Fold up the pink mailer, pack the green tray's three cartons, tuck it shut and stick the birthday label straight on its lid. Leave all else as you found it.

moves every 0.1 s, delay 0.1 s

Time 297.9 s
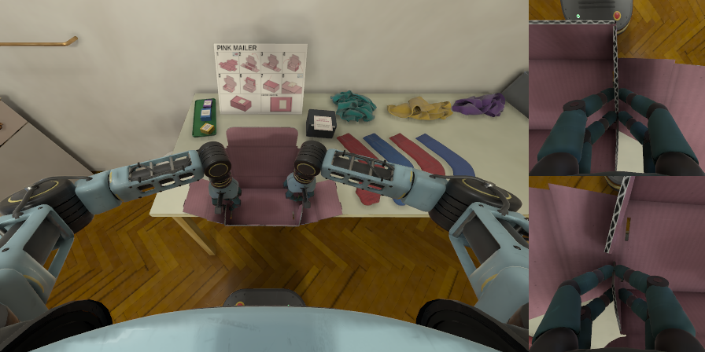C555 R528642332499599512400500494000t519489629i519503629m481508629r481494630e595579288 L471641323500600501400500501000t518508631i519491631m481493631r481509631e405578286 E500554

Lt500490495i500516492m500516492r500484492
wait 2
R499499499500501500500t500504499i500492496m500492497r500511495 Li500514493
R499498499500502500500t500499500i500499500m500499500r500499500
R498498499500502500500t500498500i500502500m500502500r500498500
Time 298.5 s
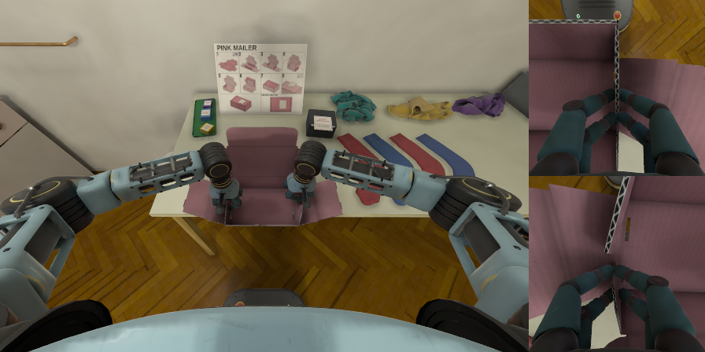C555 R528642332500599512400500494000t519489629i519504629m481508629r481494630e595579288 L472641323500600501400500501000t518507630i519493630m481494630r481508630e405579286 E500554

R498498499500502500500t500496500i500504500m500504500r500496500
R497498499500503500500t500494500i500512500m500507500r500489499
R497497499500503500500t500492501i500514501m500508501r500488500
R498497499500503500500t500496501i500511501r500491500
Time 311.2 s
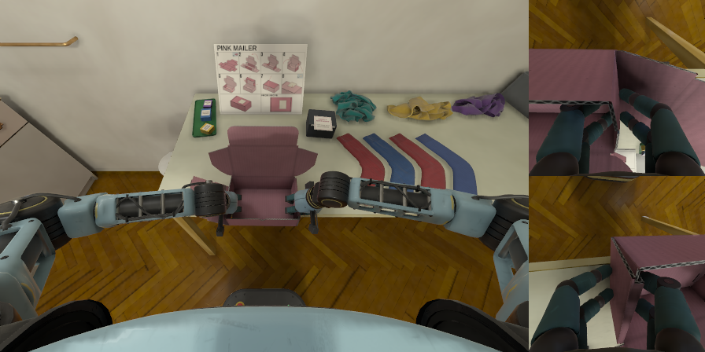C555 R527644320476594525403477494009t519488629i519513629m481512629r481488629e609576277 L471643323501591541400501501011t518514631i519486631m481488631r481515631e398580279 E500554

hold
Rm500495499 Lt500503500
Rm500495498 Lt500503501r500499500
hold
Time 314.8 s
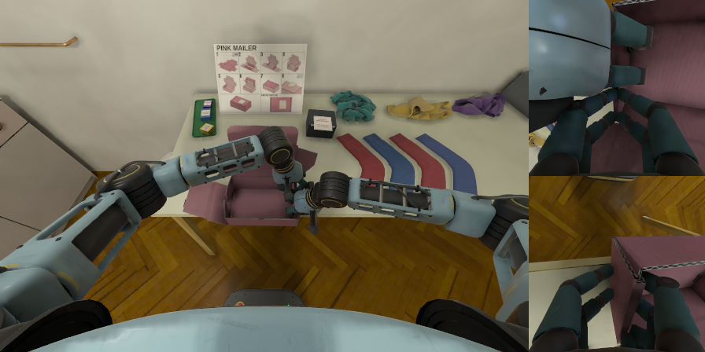C555 R527644320476594525403477494008t519489630i519513629m481512630r481489629e609576277 L525630333533594511405532504000t519506631i519494631m481494631r481506631e436581297 E500554

R499500499500501499500 L498507499t500498499
R499501499500501497500 L498508499t500498499
R499501499500501496500 L498510499
R499501499500501496500r500503499 L498512499
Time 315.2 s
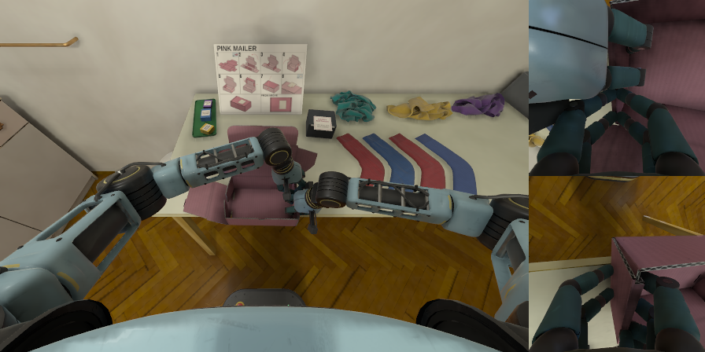C555 R527644321479594526402479495008t518489630i519513629m481512630r481489629e608576279 L525631333533594511406533504000t519506630i519492630m481494631r481506631e436581297 E500554

R499501500500501496500 Lm500503498
R499501500499501496500 Lr500497498
Rm500496499 Lt500498499
hold
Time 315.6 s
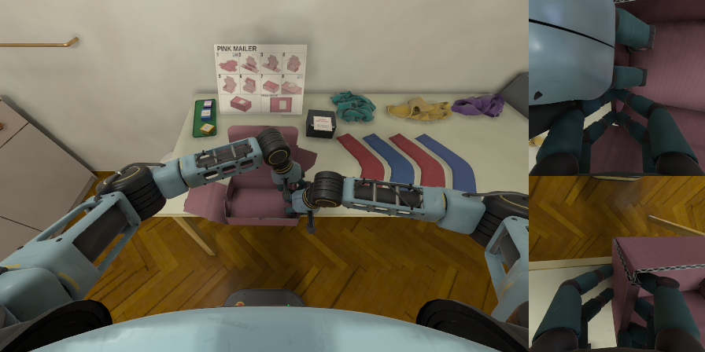C555 R527644321483595526402483496007t518489630i519513629m481512629r481489629e607577280 L525631334534593511406534504000t519505630i519492629m481493631r481506630e436582297 E500554

hold
hold
Li500507500
hold
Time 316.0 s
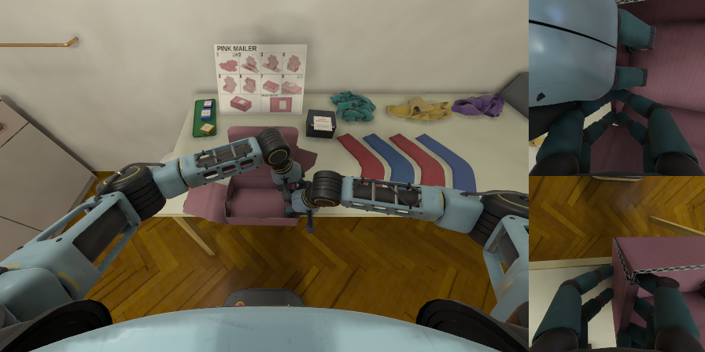C555 R527644321483595525401484496007t518489630i519513629m481512630r481489629e606577281 L525631334534593511406534504000t519505630i519492629m481493630r481506630e436582297 E500554

hold
R500500500
Li500507499
hold
hold
Lt500498500
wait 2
Lt500498499
Ri500499500m500497499r500502500 L499508498
Rt500501500m500499500r500501500 L500495498
R500501499t500499500i500501500m500501500r500499500 L497482498
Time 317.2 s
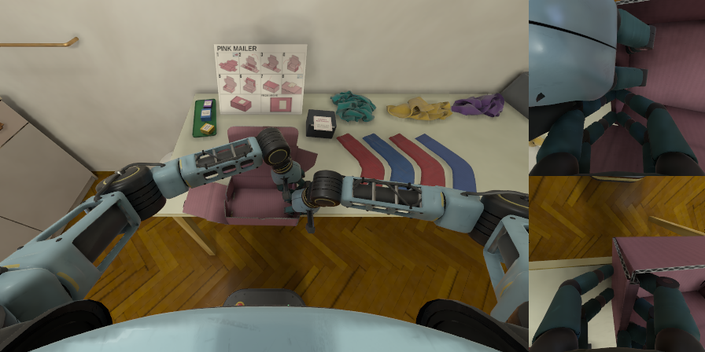C555 R527644321483595525401484496008t518489630i519513629m481512630r481489629e606577280 L524631334534593510406534504000t519505630i519491630m481493630r481506630e436581297 E500554

R500500499t500496500i500503500m500504500r500496500 L485473496501500503500
Rt500493500i500506500m500506500r500494500 L469470494501500503500
R499498498t500490501i500510501m500510500r500491501 L454474491501500504500
Rt500491501i500510502m500508501r500491501 L445478490500500504500i500505498r500497499
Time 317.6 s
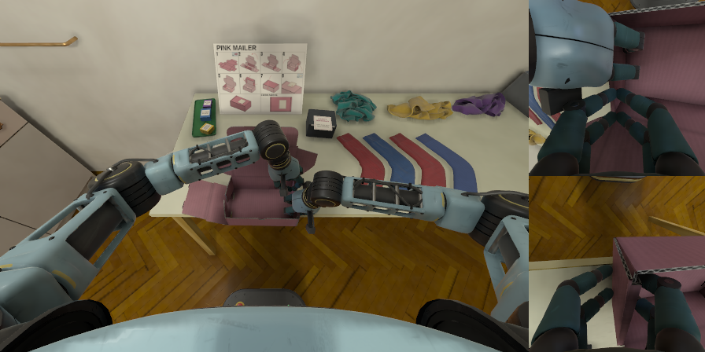C555 R527644320483595525401484496016t518484630i519517629m481516630r481485630e606576279 L518623332531594511405531504000t519506631i519493631m481493630r481506630e428578297 E500554

R499495498i500505502m500506501r500493501 L440482491t500501500i500501499m500500499r500500499
R499490499501501499500i500502501r500495501 L439486492499500501500t500506500i500495500m500495500r500505500
R499475499501502495500t500498500 L437490492499499497500t500509500i500492500m500493501r500508501
R497462500500502491500t500497500i500502500m500503500r500496500 L437494493499499493500
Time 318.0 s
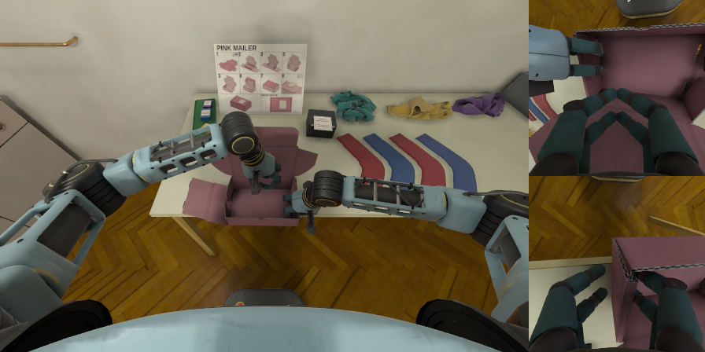C555 R527642320484595526401484497030t518477631i519524631m481523631r481477631e606575280 L499617329529595512404529504001t519509631i519491631m481491630r481508630e411576291 E500554

R493456501498502490500r500497500 L435496493499499490500r500504501e439491458
R487460505495502490500 L435497494499500489500t500501500i500498500
R475473510489502492500 L435497494499500489500
R466487515483501494500i500501500 L436497495499500489500t500499500i500501500
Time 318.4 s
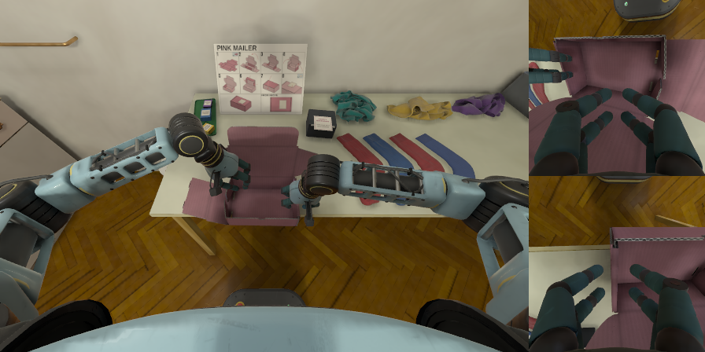C555 R525628321495597523400495499035t518474631i519525631m481525631r481475631e599572289 L478615327540591511408540503013t519515631i519486631m481487631r481514631e391573276 E500554

R461501517481501496500 L436497495499499489500
R464513515483500498500 L436497495499499489500t500499500m500501500r500499500
R474530509489500499500 L437497494499499489500
R485543504 L439499494499499489500
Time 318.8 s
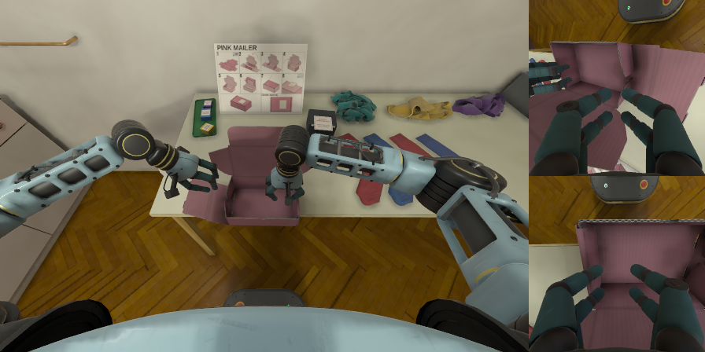C555 R514628326500600504400500501035t518474631i519526631m481526631r481474631e586573296 L459614326550586511414550502011t519514631i519486631m481486631r481514631e381567262 E500554

R494547500e488516497 L444503495499498489500
R499543499 L451509496500497488500
R501535499 L462519497500494486500
R501527499 L471528497499490484500
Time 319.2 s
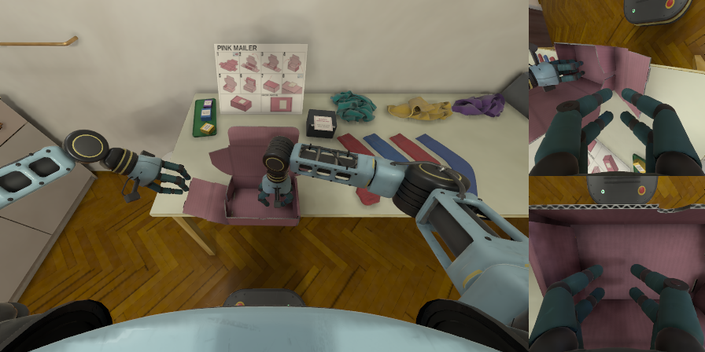C555 R510644327501600499400501501035t518474631i519526631m481526631r481474631e579579296 L438616324563577512423563499011t519513631i519486631m481487631r481513631e375558247 E500554

R501517499 L479535497499488483500
L483539498499486483500
Rm500501501 L487541499499486483500
Ri500501501 L493542500500487483500
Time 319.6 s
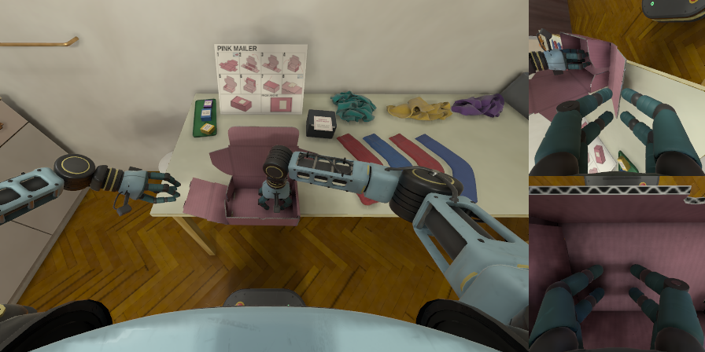C555 R510648328500600500400500501035t518474630i519525630m481525630r481474631e579580296 L430627324575563520438578489011t519513631i519486631m481487631r481513631e375560246 E500554

Rt500499501m500502501r500500501 L509541499502491483500
L522536499503495484500
L522524499503497489500
L513512500
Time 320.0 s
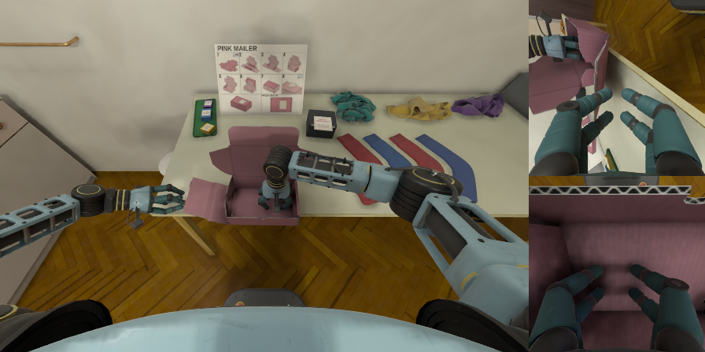C555 R510648328500600500400500501035t518474631i519525631m481525631r481474631e579580296 L433640324584546529456589485011t519513631i519486631m481487631r481513631e378570248 E500554

Ri500502501m500503501 L505503500
Rt500499501
hold
Rr500500501
Rm500503501
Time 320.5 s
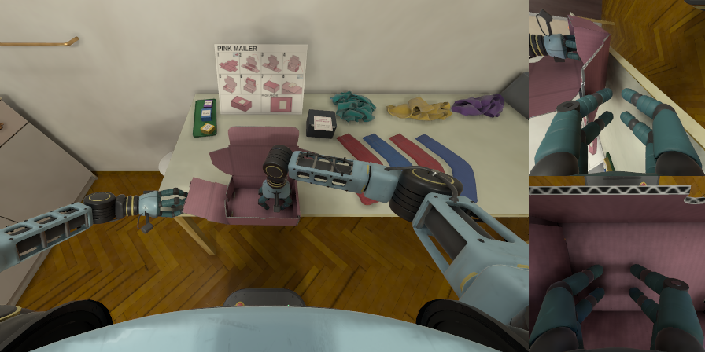C555 R510648328501600500400501501035t518475631i519526631m481525631r481474631e578580296 L435642324585544530459590485010t519513631i519487631m481487631r481513631e378571248 E500554

Rt500498501
R501508499m500504502 L502499501
hold
Ri500502502
Li500501501
Ri500503501m500505501 L501500501
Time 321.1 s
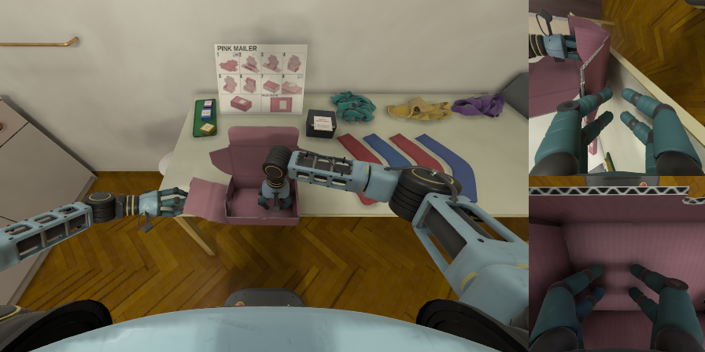C555 R510648328500600500400500501034t518474631i519525631m481525631r481474631e578580296 L435642324585544530459590485010t519513631i519487631m481487631r481513631e378571248 E500554

hold
Rm500506501 Lt500501500i500498500m500498500r500502500
Ri500504501 L508493500501502498500t500513500i500486499m500486500r500514500
L519482501501506495500t500525500i500475499m500475500r500525500
Rt500498500m500506501 L529475502502510492500t500522500i500474499e505511503
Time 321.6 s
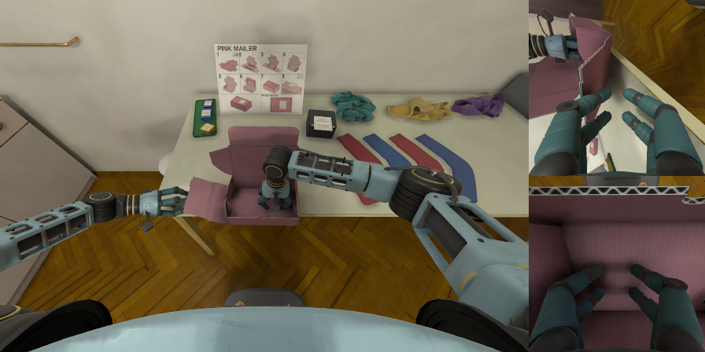C555 R510648328500600500400500501034t518474631i519525631m481525631r481474631e578580296 L438640325586542529460591487030t519524631i519478631m481477632r481523631e378572248 E500554

L534475503503512490500i500477499e510523505
Rm500507501 L536479504503515488500i500488499
Ri500504501 L537483505502517487500i500497500
Rt501498500 L539487506501517488500
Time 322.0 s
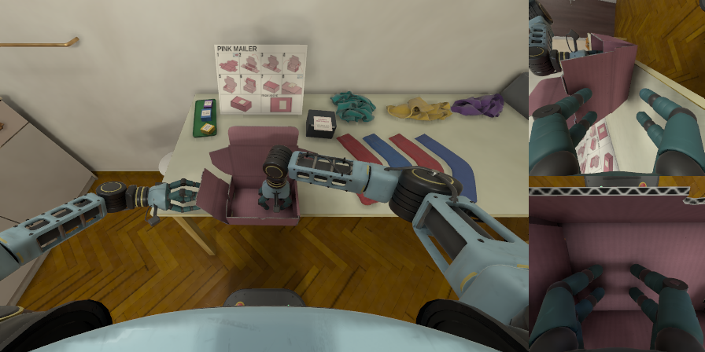C555 R510648328500600500400500501035t518474631i519525631m481526631r481474631e578580296 L449632325594529515471596495062t519538631i519459630m481463631r481537631e382580252 E500554

Ri500505501r500499500 L542490506501516490500i500502501
L544494504501512493500i500502501
L544496502501507495500
Rt500499500 L537497500500503502500i500502500
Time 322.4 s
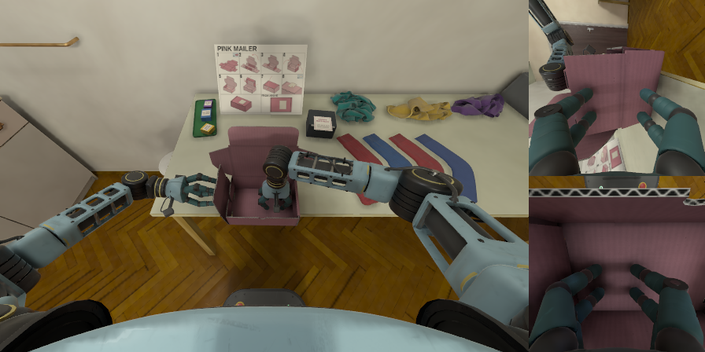C555 R510648328500600500400500501036t519473631i519525631m481526631r481474631e578580296 L464629327598519500481598500060t519538631i519461631m481463631r481538631e390588259 E500554

L527498500500501511500
L517498500500500518500
L511499500500500522500e489478509
Rt499499501 L509500500500500523500m500499500
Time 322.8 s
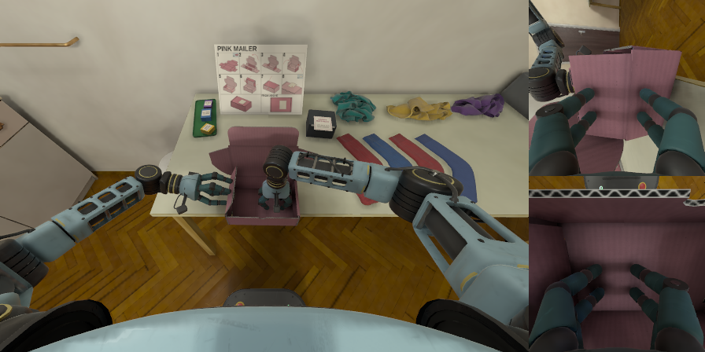C555 R510648328500600500400500501036t519473631i519525631m481526631r481474631e578580296 L471629327594535499465594500059t519538631i519463631m481463631r481538631e389585262 E500554

Rt499500501i500506501 L509502500501500524500
Rm500507501 L509503500501500525500
L509504500501500525500
L509505500500500524500
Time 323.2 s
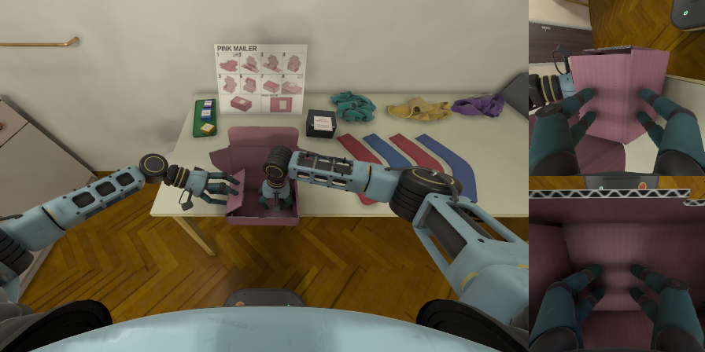C555 R510648328500600500400500501036t519474631i519526631m481526631r481474631e578580296 L473630326582557499443582501059t519538631i519462631m481462631r481538631e387580265 E500554

Rm500506501 L509507500500500524500t500499500i500502500m500501500r500499500
L508509500501500524500t500497500i500505500m500504500r500496500
L507510499502499524500t500493499i500511499m500511499r500489499
L506510497504499524500
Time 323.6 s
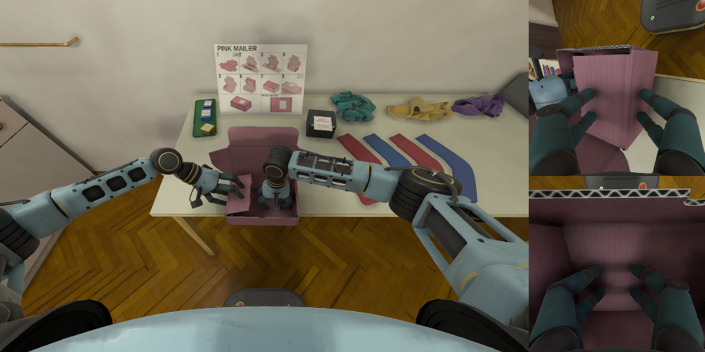C555 R510648328500600500400500501036t519474631i519526631m481527631r481475631e578580296 L475633326561579500421561501055t519535631i519464631m481464631r481535631e390576272 E500554

L505509495507499523500t500495500i500508499m500508499r500492499
L505509493509499522500t500494500i500508499m500507499r500491499
Rm500505502r500498501 L504509492509498521500t500496500m500504499
L503510491510498519500m500504500r500494500
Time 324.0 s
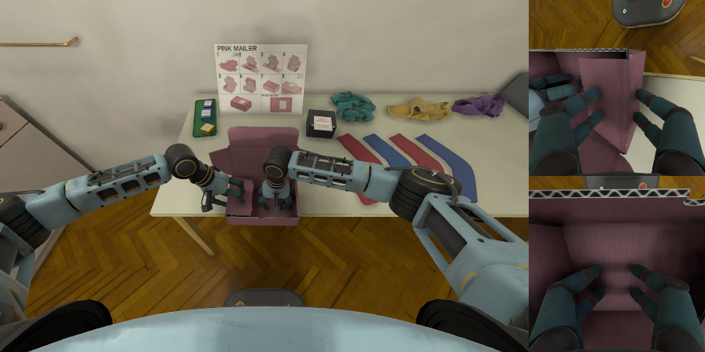C555 R510648327500600500400500501036t519474631i519526631m481527631r481475631e578580296 L476636325541591507409540504044t519530630i519470630m481472630r481530630e392576276 E500554

L502511491510498517500i500503500m500502500
L502512491510498514500t500498500e509503508
L501513492509498513500
Rt499500500 L500512493507498511500i500502500
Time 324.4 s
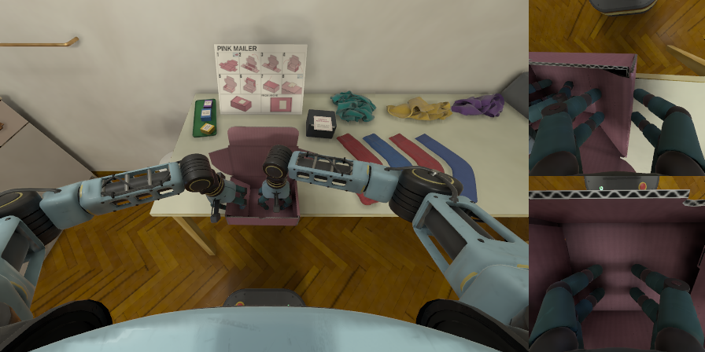C555 R510648328500600500400500501037t518474631i519527631m481526631r481474631e578580296 L476639323520596521402520505040t519528630i519472630m481475630r481528631e396576280 E500554

L499510495504498509500
L499509496502499508500i500503500
Rm500505501 L498508497501499507500t500495500i500508500m500505500r500493499
Ri500503501 L498508498500499506500
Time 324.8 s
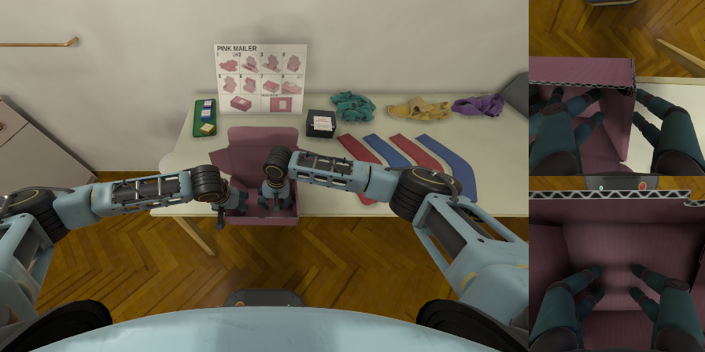C555 R510648328500600500400500501037t518474631i519527631m481526631r481475631e578580296 L475642322510596525401510503037t519527630i519474630m481475630r481526630e399578282 E500554

L498507498500499506500t500495500i500507500m500506500r500493499
Rt500500501r500497500 L498506498500499505500t500494499i500508498m500507499r500491498
Rr500497501 L498505498500499504500t500493499i500509498m500507498r500490498
Rt501500501 Lt500493499i500510498m500508498r500489498
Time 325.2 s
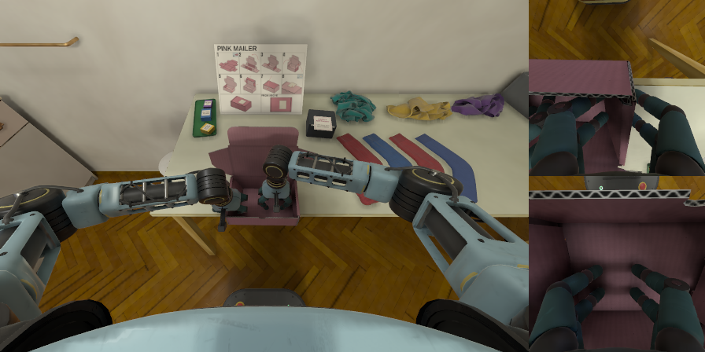C555 R510648328500600500400500501037t518474631i519527631m481526631r481474631e578580296 L474643322504596527400504502024t519521630i519480629m481482629r481520630e400579283 E500554

Rm500504501 L499503498499500502500t500493499i500511498m500508498r500488497
Ri500502501 Lt500493498i500512497m500509498r500488497
Rt501500500 L500503498499500502500t500492498i500513496m500510497r500487496
Rr500498500 L499503498t500492497i500514495m500511496r500486495
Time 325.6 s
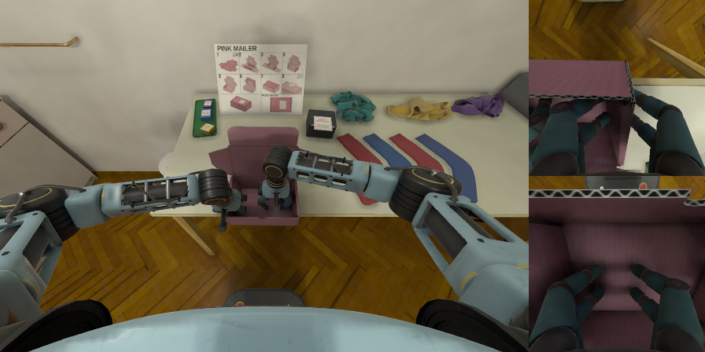C555 R510648328500600500400500500037t518474631i519527631m481526631r481474631e578580296 L474643321503596527400502501021t519519630i519481630m481484629r481519630e401579283 E500554

Lt500491497i500515494m500512495r500484494
L498503499499500501500t500490497i500517494m500513495r500483494
Ri500501501 Lt500490496i500518493m500514494r500482493
L497502498499501499500t500489496i500519493m500515494r500481492
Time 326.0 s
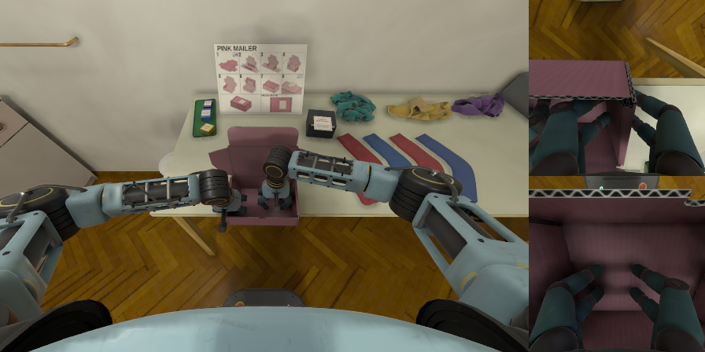C555 R510648327500600500400500500037t519474631i519527631m481526631r481473631e578580296 L474643321502596527400501501020t519518630i519482630m481485629r481518630e401579283 E500554

L496502498499502494500t500489496i500519492m500516493r500480492
Rm500504501 L495502498498503490500t500488495i500521491m500517492r500479491
Rr500499500 L494502498498504488500t500488495i500522490m500518491r500478490
Ri500500501r500499501 L494502499499504488500t500488495i500524489m500520490
